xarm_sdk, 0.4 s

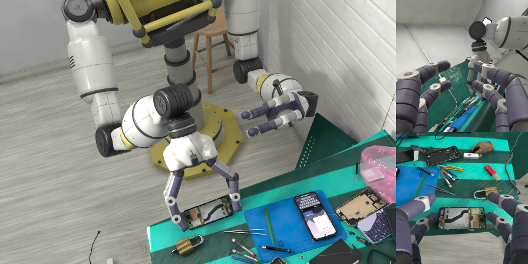R 906 -275 48, 65 -10 -75, -15 -99 0, 134, tips 29 -80 235, 29 79 235, -29 81 235, -29 -82 234. L 752 1 139, 31 -80 51, -51 -60 -62, 59, tips 29 42 235, 29 -43 235, -29 -42 235, -29 42 235. Camera 1423 -423 1011, -63 20 -75, 44 89 -13
right.set_servo_cartesian([905.9, -275.4, 47.7, 179.8, -41.0, -8.3])
right.set_gripper_position(563)
right.move_thumb(29.5, -79.8, 234.8)
right.move_index(29.5, 79.4, 234.9)
right.move_middle(-29.5, 81.4, 234.6)
right.move_ring(-29.5, -81.8, 234.4)
left.set_servo_cartesian([751.9, 1.5, 138.9, -50.2, -36.7, 175.0])
left.set_gripper_position(248)
left.move_thumb(29.5, 42.0, 234.6)
left.move_index(29.5, -42.5, 234.7)
left.move_middle(-29.5, -41.9, 234.5)
left.move_ring(-29.5, 42.1, 235.0)

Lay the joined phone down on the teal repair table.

right.set_servo_cartesian([905.8, -275.5, 81.7, 179.8, -41.0, -8.3])
right.set_gripper_position(569)
right.move_thumb(29.5, -80.3, 234.7)
right.move_index(29.5, 80.4, 234.8)
right.move_middle(-29.5, 81.0, 234.1)
right.move_ring(-29.5, -80.1, 234.2)
left.set_gripper_position(247)
left.move_thumb(29.5, 41.7, 234.5)
left.move_index(29.5, -42.9, 235.4)
left.move_middle(-29.5, -41.8, 234.6)
left.move_ring(-29.5, 42.6, 235.5)
